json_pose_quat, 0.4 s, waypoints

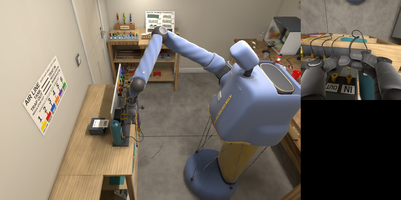R 777 32 1027, 7 -8 -99, 1 100 -8, 1, tips 0 -14 159, 15 7 161, -15 12 160. Base. Camera 657 935 2076, -1 -73 -69, -100 1 0
{"arm": {"position": [0.777, 0.032, 1.027], "rotation": [0.033, 0.003, 0.999, -0.038], "gripper": 0.001, "thumb": [0.000, -0.014, 0.159], "index": [0.015, 0.007, 0.161], "middle": [-0.015, 0.012, 0.160]}, "base": [0.000, 0.000, 0.000]}

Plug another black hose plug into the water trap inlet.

{"arm": {"position": [0.789, 0.030, 1.031], "rotation": [0.030, -0.070, 0.997, -0.031], "gripper": 0.000, "thumb": [0.000, 0.001, 0.149], "index": [0.015, -0.006, 0.153], "middle": [-0.015, -0.001, 0.153]}}
